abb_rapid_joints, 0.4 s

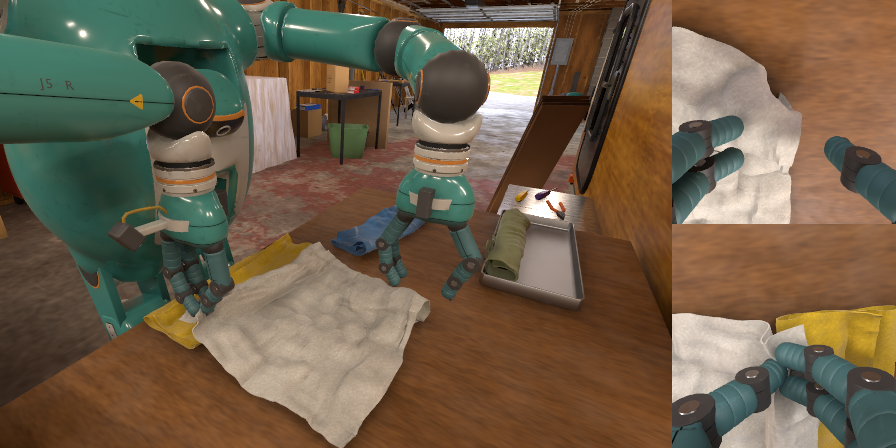R joints 71 62 -75 134 74 -83 -91, 299 -165 863, -1 0 -100, -100 1 1, 0, tips 0 -6 145, 12 3 146, -12 4 146. L joints 91 27 -79 70 -92 81 62, 516 9 882, 1 0 -100, 100 -1 1, 52, tips 0 35 145, 12 -34 147, -12 -34 147. Torso joints 481. Base. Camera 624 -394 1138, -47 78 -41, 85 53 3
T_ROB_R: MoveAbsJ [70.8,61.7,-74.5,134.1,74.3,-83.3,-91.4], vmax, fine, tool0;
T_ROB_R: g_MoveTo 0.0;
T_ROB_R: Set_thumb [0.0,-5.9,145.4];
T_ROB_R: Set_index [11.5,2.7,146.1];
T_ROB_R: Set_middle [-11.5,3.5,146.1];
T_ROB_L: MoveAbsJ [90.8,26.5,-79.2,70.5,-92.4,81.0,61.9], vmax, fine, tool0;
T_ROB_L: g_MoveTo 51.7;
T_ROB_L: Set_thumb [0.0,35.0,145.2];
T_ROB_L: Set_index [11.5,-33.8,146.7];
T_ROB_L: Set_middle [-11.5,-33.8,146.7];
Set_torso [481.4];
Set_base [0.0,0.0,0.0];

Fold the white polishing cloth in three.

T_ROB_R: Set_thumb [0.0,23.0,126.6];
T_ROB_R: Set_index [11.5,-18.3,133.2];
T_ROB_R: Set_middle [-11.5,-17.8,133.4];
T_ROB_L: MoveAbsJ [88.6,24.3,-80.6,68.3,-94.1,78.5,61.6], vmax, fine, tool0;
T_ROB_L: g_MoveTo 51.9;
T_ROB_L: Set_thumb [0.0,35.1,145.2];
T_ROB_L: Set_index [11.5,-34.2,146.3];
T_ROB_L: Set_middle [-11.5,-33.8,146.4];
Set_base [-0.2,0.0,0.0];
